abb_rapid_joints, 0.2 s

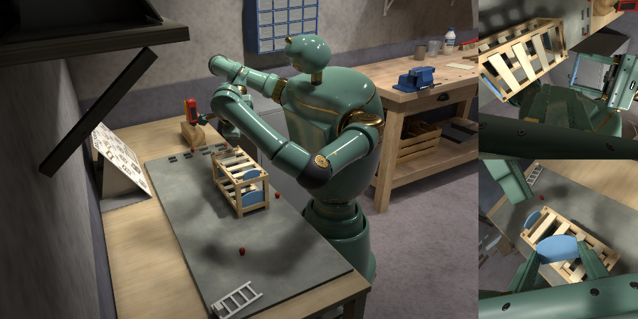R joints 131 46 -88 133 -103 67 27, 427 -43 263, 34 56 -75, 77 -62 -11, 59. L joints 103 28 -56 91 -94 118 3, 462 46 301, -35 -59 -73, -39 -61 69, 27. Torso joints 209. Base. Camera 852 991 763, -33 -81 -48, -91 41 -7
T_ROB_R: MoveAbsJ [131.1,45.9,-88.2,133.2,-102.9,67.3,27.1], vmax, fine, tool0;
T_ROB_R: g_MoveTo 58.8;
T_ROB_L: MoveAbsJ [103.0,28.3,-56.4,90.6,-94.1,117.8,2.6], vmax, fine, tool0;
T_ROB_L: g_MoveTo 26.9;
Set_torso [209.5];
Set_base [0.0,0.0,0.0];

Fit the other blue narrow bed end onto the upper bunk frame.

T_ROB_R: MoveAbsJ [129.6,42.1,-88.6,132.9,-108.7,62.7,24.6], vmax, fine, tool0;
T_ROB_R: g_MoveTo 48.9;
T_ROB_L: MoveAbsJ [100.7,27.0,-54.9,92.1,-93.7,114.4,7.4], vmax, fine, tool0;
Set_base [-0.1,0.0,0.0];
